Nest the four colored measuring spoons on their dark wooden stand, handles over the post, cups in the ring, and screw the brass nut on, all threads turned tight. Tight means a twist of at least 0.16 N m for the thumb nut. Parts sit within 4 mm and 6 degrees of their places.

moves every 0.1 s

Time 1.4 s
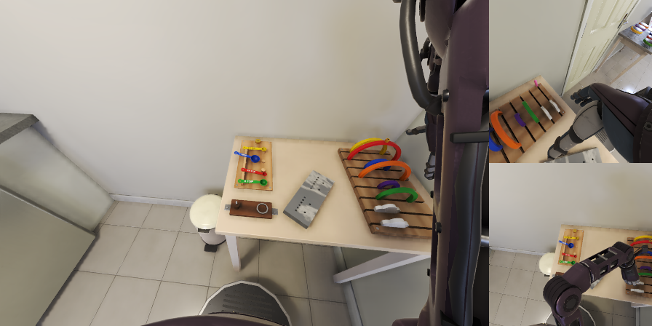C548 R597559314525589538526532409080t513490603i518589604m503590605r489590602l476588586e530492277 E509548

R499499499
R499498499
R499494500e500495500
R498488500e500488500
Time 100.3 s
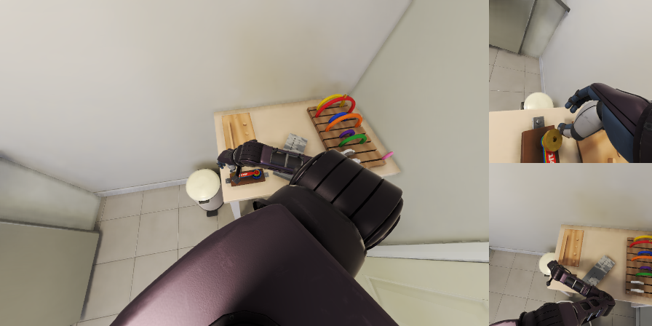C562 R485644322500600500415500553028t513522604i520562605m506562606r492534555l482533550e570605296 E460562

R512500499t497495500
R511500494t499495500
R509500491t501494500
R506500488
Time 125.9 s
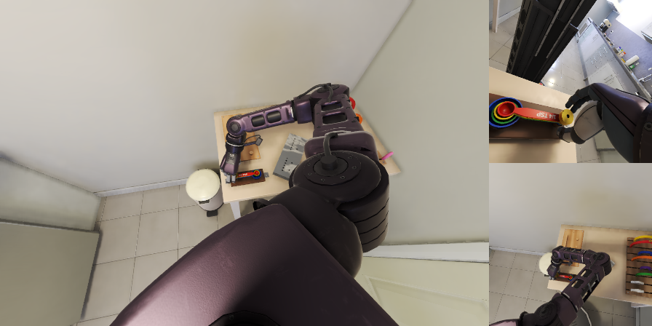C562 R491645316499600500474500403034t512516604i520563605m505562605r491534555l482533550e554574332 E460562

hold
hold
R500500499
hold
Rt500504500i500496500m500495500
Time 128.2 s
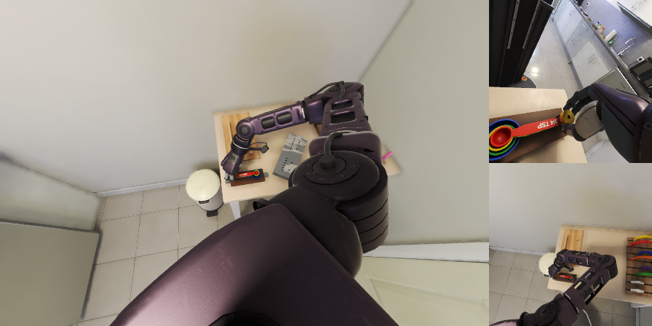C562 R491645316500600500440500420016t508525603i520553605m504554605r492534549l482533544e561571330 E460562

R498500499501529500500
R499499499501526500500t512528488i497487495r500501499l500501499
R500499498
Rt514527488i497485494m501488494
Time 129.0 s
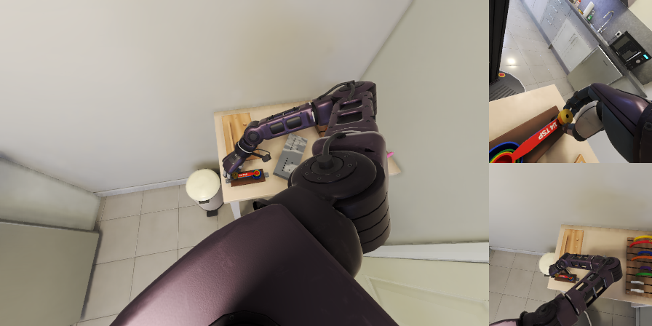C562 R491645316500600500416500445014t507526603i521554605m505551604r492536547l482535543e566569328 E460562

R501500498500529500500t516528487
R501499498500521500500
hold
Rt517526487i497484493m499492496
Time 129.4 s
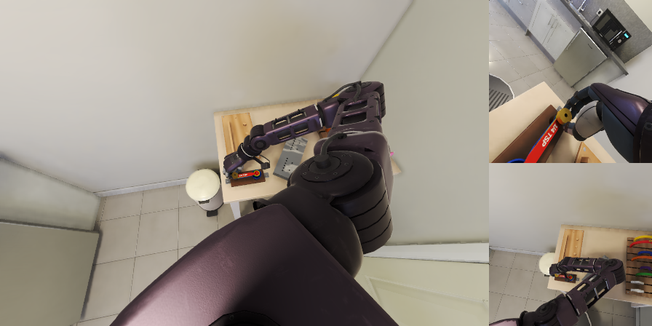C562 R491645316500600500406500467011t507527603i520554605m505548603r492536547l482535543e569568326 E460562

hold
Rt514523490i497486494m500494497
Rt507510497i498494498m500498499
Rt500499500i500501500m501501500
Rt500497500i501502500m500503500
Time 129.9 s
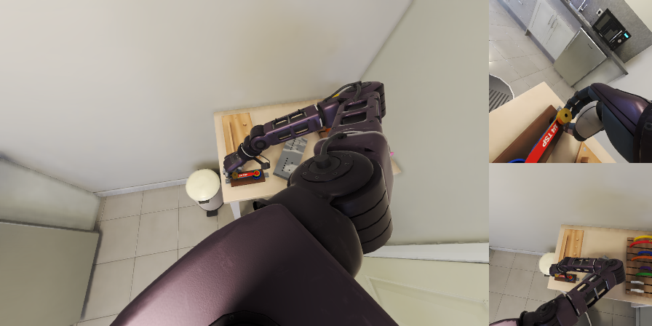C562 R491645316500600500406500467013t506526603i520555605m505549603r492536547l482535543e569568326 E460562

Rt501496500i501504500m500504500
Rt504491501i500509501m500511501r500500502l500498502
R501500497t507490502i499506501m501513502r500499503l500499502
Rt508491501i499503500m501513501r500498506l501498505
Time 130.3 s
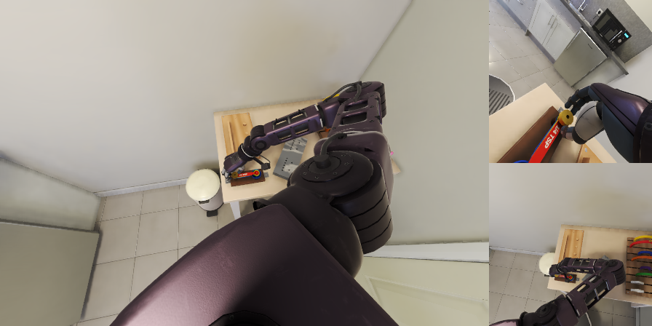C562 R491645316500600500406500467030t509518604i521563605m505559604r492536549l481534544e569568326 E460562

Rt504497501m501504501l500500503
Rt501501500m500499500r500500503l500500502
Rr500500502l500500501
Rr500500502l501499503
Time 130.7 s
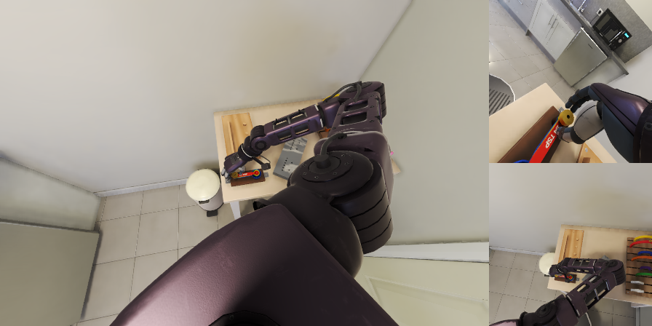C562 R491645316500600500406500467035t513515604i520562605m505563605r492534553l482534547e569568326 E460562

hold
Rl500500501
R499497499t500492500i500508500m500508500r500500501
R499489499
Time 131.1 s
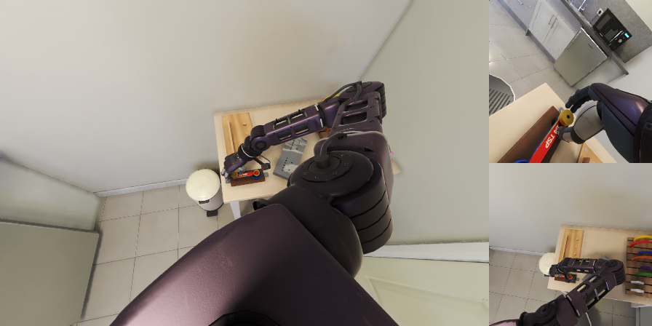C562 R491645316500600500406500467036t512515604i520564605m505564605r492534555l482533550e569568326 E460562

R501480500l500500501
R506472504
R512469508
R515472510
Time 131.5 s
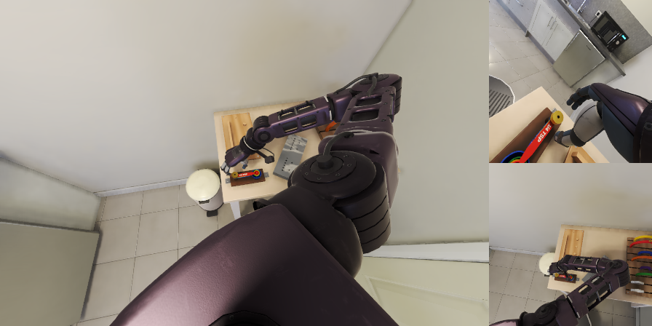C562 R494635318500600500406500467049t512509604i520570605m505570605r492534556l482533550e574562325 E460562

R516476511
R515481510
R511487507
R505493504
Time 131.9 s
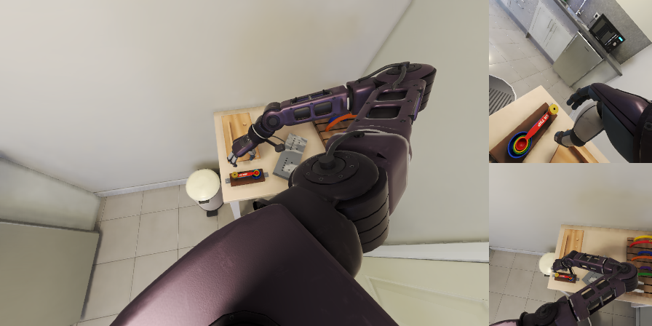C562 R500627322500600500406500467049t513508604i520570605m505570605r492534556l482533550e579555322 E460562

hold
hold
R499500499
hold
